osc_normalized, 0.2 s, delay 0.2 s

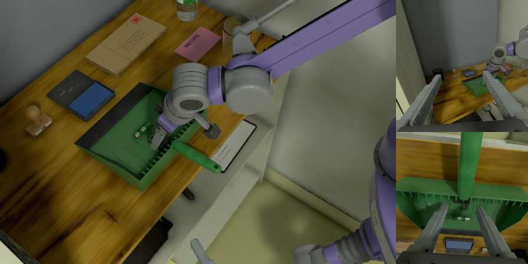R 461 -314 831, 24 -24 -94, 71 71 0, 55. L 480 64 1077, 35 -93 -7, -93 -35 -1, 80. Camera 468 253 1657, -9 -56 -82, -99 15 0

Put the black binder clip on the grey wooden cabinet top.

[0.006, -0.007, -0.054, 0.000, 0.000, 0.000, -0.37, 0.000, 0.000, 0.000, 0.000, 0.000, 0.000, -1.00]
